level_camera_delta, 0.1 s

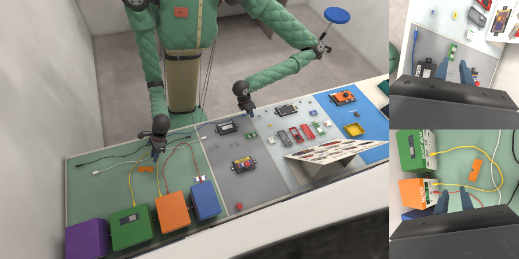R -164 946 360, -22 85 -48, -46 35 82, 27. L 376 947 646, 47 86 -17, 35 -36 -86, 27. Base. Camera 1949, 4 87 49, 100 -5 0

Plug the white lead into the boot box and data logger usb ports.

R496501500500500499500 L496498500500500500500 B493455488
